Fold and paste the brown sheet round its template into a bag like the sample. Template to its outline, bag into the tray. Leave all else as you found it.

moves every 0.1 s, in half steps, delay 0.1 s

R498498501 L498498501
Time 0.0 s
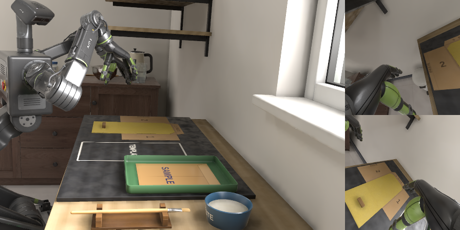C514 R448553590500600500586500552096t515488623i521606624m504606625r487607622l472604602e416558527 L438570681500600500414500448096t515512623i521394624m504394625r487393622l472396602e379528735

Lt507496501i500497499m500499500
Lt537474501i501491496m500491499r500496499
Lt558443487i503475486m500478495r498487495l497496497
R499498502 Lt551418467i505470479m500461483r496472485l494491493
Lt511411453i505470475m500464479r496469480l490484486
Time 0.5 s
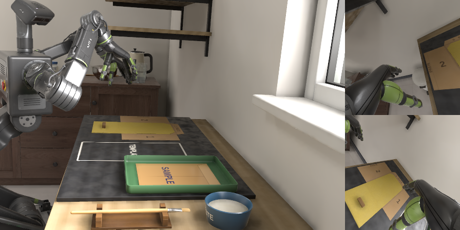C514 R448553590500600500586500552096t515488623i521606624m504606625r487607622l472604602e416558527 L437570680500600500414500448090t551490624i522385620m504384624r487388620l471395602e379528735

Lt486437463i503484485r497478484l491484485
Li501495494m501491491r499491492l494492492
Lt489490495i499501501m500499499l497497497
Lt495505505i493524518m500526518r500512509l499501500
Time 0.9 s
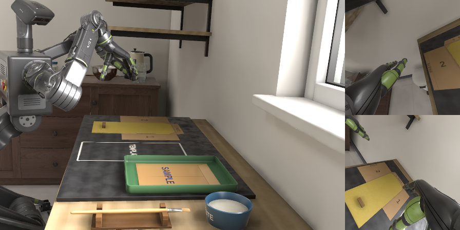C514 R448553590500600500586500552096t515488623i521606624m504606625r487607622l472604602e416558527 L437570681500600500414500448035t566404579i526360601m504349604r483358601l463382591e379528735

Lt492520511i491557526m499573519r502555520l502523512
Lt482535511i493578519m501600485r506592495l511563506
Lt471544501i497561506m502578455r506584461l515576477
Lt472537493m502537456r503547448l512554458
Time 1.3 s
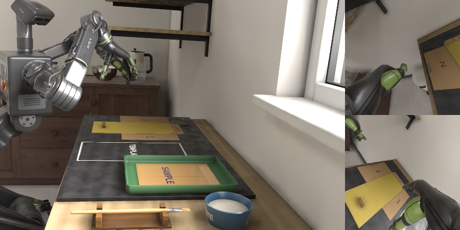C514 R448553590500600500586500552096t515488623i521606624m504606625r487607622l472604602e416558527 L437570681500600500414500448000t551417588i517413628m504420622r487413620l466409605e379528735

Lt481523493m501508480r501512470l508519465
Lt492510497i500503499m501502493
Lt496503498i500503499m500500495r500500495l501500495
Rt507504501i500503499m500501500 Lt497503498i500506498l500499496
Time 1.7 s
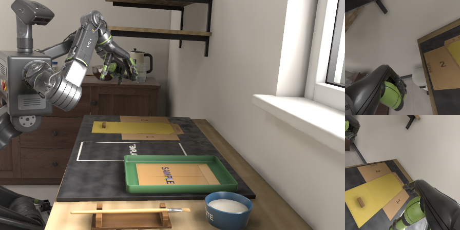C514 R448553590500600500586500552096t515488623i521606624m504606625r487607622l472604602e416558527 L437570680500600500414500448000t525453582i517446626m506456579r490460571l478462564e379528735

Rt537527501i501509496m500509499r500504499
Rt558557487i503525486m500522495r499513495l497504497 Li501504499
Rt551582467i505531479m500539482r497528485l494509493
Rt512588453i505530475m500536479r495531480l490516486
